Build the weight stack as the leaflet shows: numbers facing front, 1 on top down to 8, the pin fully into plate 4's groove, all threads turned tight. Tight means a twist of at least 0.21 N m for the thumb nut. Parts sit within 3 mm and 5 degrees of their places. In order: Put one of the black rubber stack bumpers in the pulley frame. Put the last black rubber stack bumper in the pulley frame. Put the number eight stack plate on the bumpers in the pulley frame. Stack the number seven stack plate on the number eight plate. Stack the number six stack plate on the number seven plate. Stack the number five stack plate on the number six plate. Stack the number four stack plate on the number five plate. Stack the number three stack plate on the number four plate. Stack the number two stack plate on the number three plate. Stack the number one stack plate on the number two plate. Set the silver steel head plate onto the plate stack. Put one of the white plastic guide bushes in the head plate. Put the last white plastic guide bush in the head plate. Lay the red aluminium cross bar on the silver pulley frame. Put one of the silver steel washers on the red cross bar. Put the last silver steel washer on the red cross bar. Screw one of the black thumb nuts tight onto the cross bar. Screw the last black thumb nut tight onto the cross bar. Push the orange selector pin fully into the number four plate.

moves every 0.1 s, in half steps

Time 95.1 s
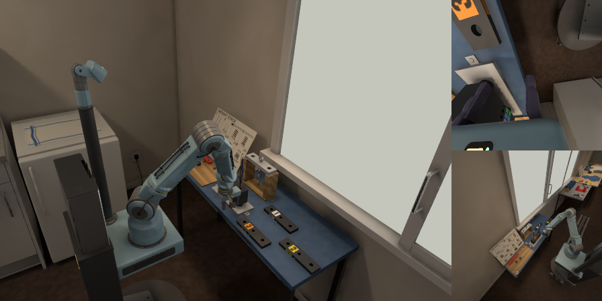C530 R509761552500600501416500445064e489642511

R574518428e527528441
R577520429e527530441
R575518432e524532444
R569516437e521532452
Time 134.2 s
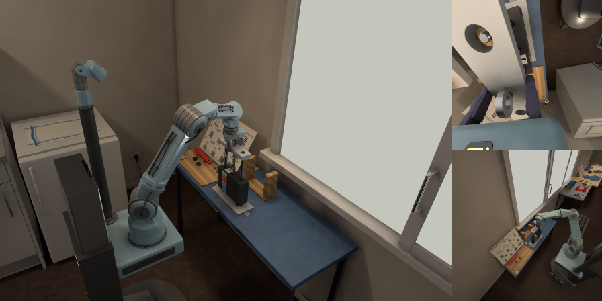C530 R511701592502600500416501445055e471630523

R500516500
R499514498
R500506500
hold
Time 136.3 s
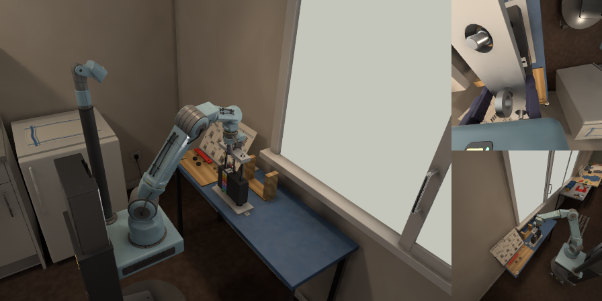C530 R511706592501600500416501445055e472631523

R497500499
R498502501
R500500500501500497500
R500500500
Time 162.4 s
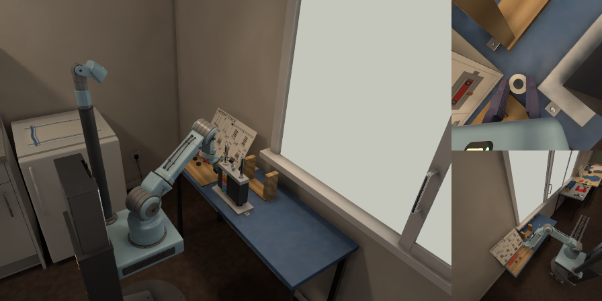C530 R515767632564577492488500401029e479670580

R511410500500506500500e491450469
R514400498500508500500e487448469
R513396499500510500500e482450468
R514396498500510500500
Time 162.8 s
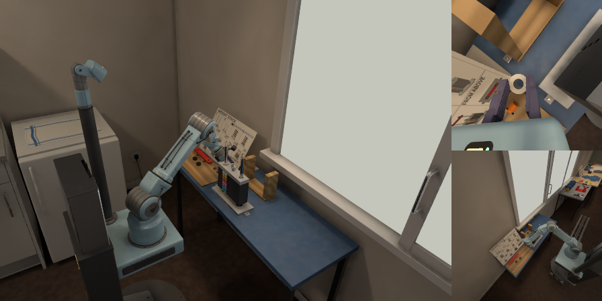C530 R517747632563577489483500402029e477659573

R516396496500510500500
R515396489500510500500
R514396481499510498500
R511402469499510498500
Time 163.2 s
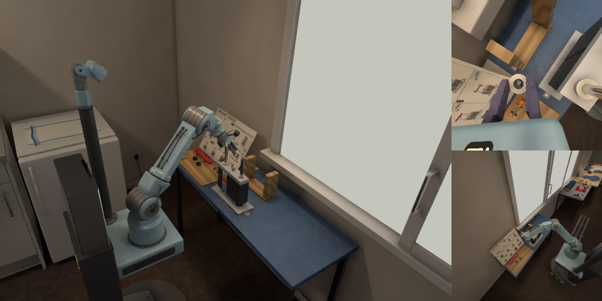C530 R520724629562577484475500403029e472649566

R506406456500512500500e482456456
R503416440500512500500
R500424428498512501500
R496434417498512501500
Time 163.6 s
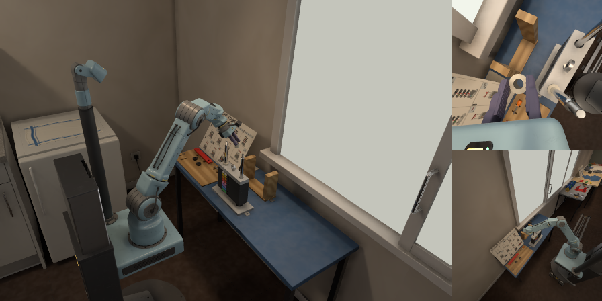C530 R521707619561576480468500405029e466638555

R493446412500512500500
R490454404500510500500
R487460401500510500500
R489464405500510500500
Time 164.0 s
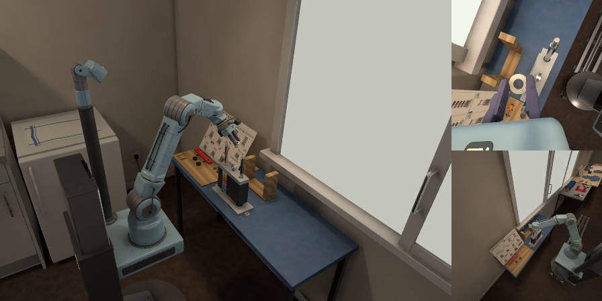C530 R519695597559576475460500408029e458628540

R490468413500508500500
R492474430500508500500
R494480450
R498490475
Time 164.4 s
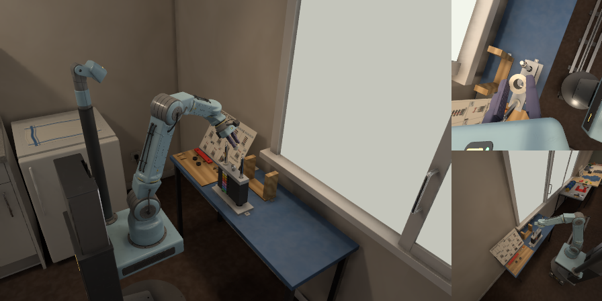C530 R517689582558576472456501410029e449623530

hold
hold
hold
hold
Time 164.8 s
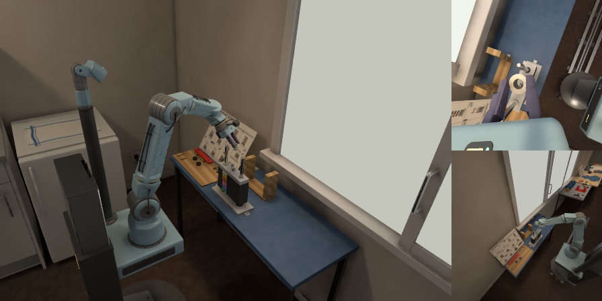C530 R517689580558576471455500410029e448622530

hold
R509502496
R528504488
R541510483
R539514484
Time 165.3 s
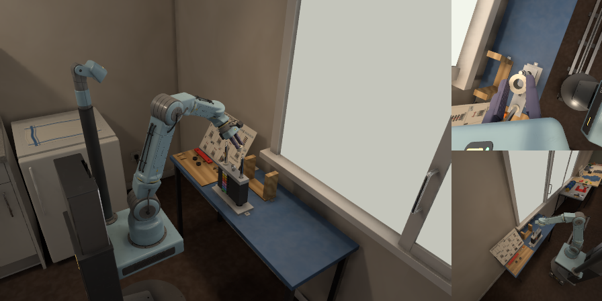C530 R522690578558576471455500411028e450623530

R527518491500500500500
R513524495
R502530499
R500530500
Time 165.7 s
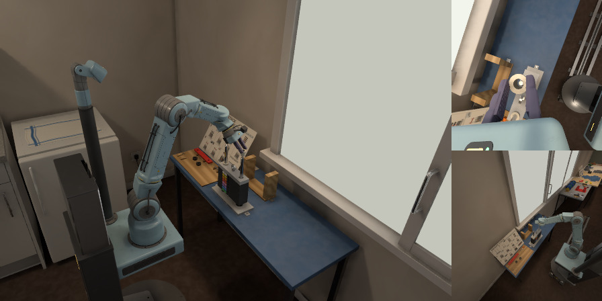C530 R526695577558576471455500411029e453624530

R500530500
R500532500
R498544501
R500564500
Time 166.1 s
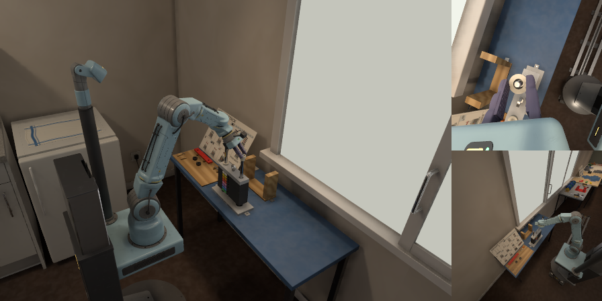C530 R526702577558576471455500411029e456625532

R500578500
R498586501
R498578501
R499560498
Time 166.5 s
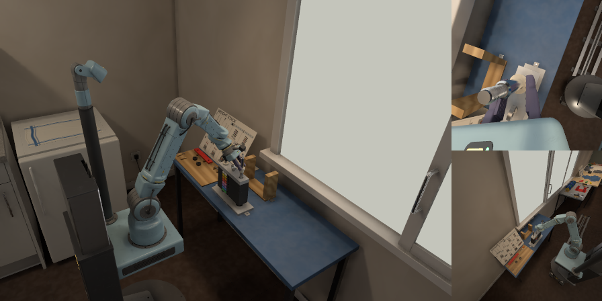C530 R526720577558576471455500411029e464630538

R500542500
R500530500
R500520500
hold
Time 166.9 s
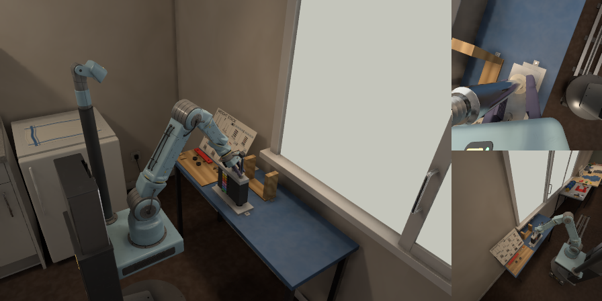C530 R526727577558576471455500411028e467632540

hold
hold
R500510500
R500518500500500500512
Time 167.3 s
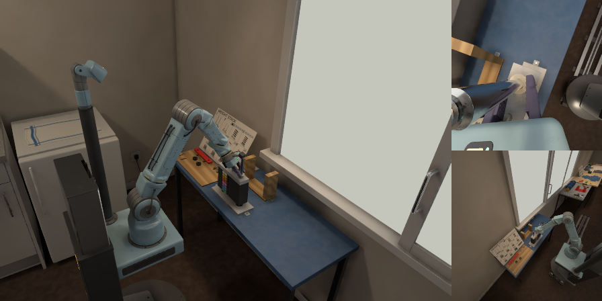C530 R526728577558576471455500411028e468633541

R498512496
R495500493
hold
hold
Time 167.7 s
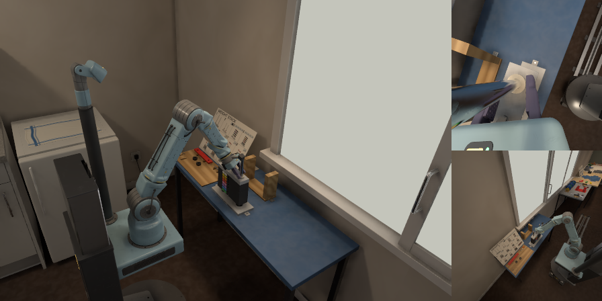C530 R525729576558576471455500411041e468633541

hold
hold
hold
R487482505
R474462515
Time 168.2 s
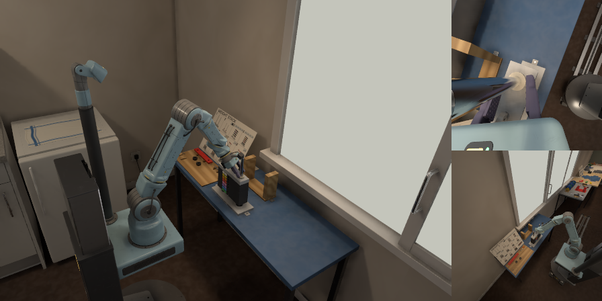C530 R524728577558576471455500411041e467632540

R474442532502504504500
R490434548503510507500
R512432560505516511500
R536442565508520514500
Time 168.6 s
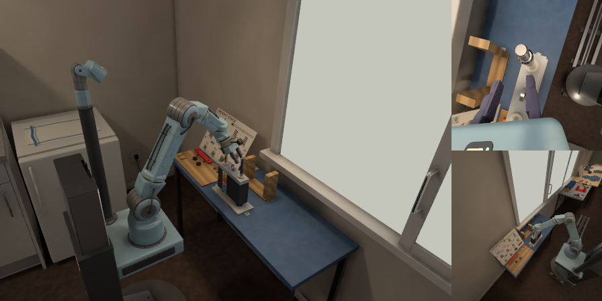C530 R523713588550581469448500415041e463630541

R565474553511524515500
R583508533511526517500
R589536511511524515500
R583550496511520511500e575554508
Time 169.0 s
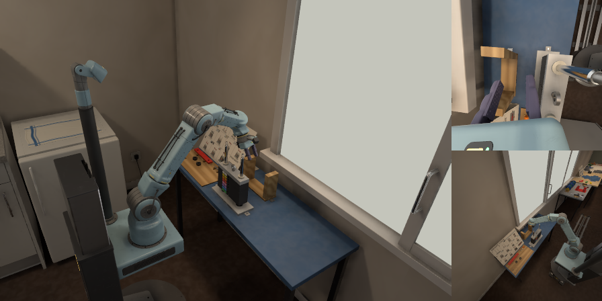C530 R540715594535588468433500426041e476641547

R565544490509514507500
R546532492507510506500
R523516497
hold
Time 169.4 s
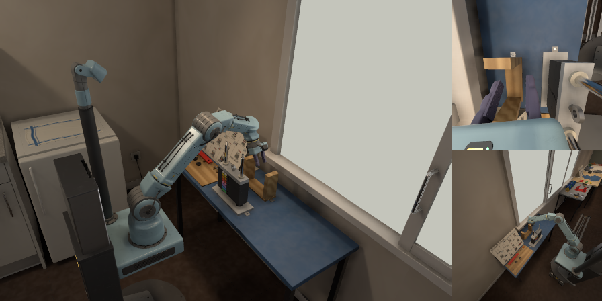C530 R548721592529591470429500430041e486648548

hold
hold
hold
hold
R498500501
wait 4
B500501500
B500502500
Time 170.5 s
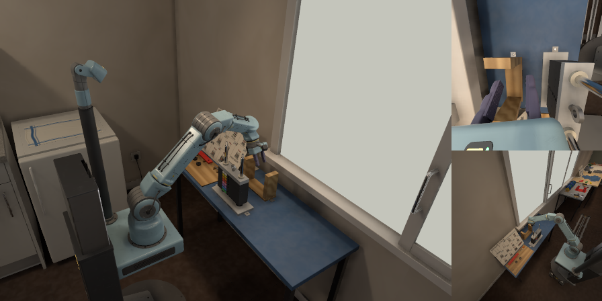C530 R548721593530591470429500430041e485648548

B500501502
B500500509
B500500521
B500500533
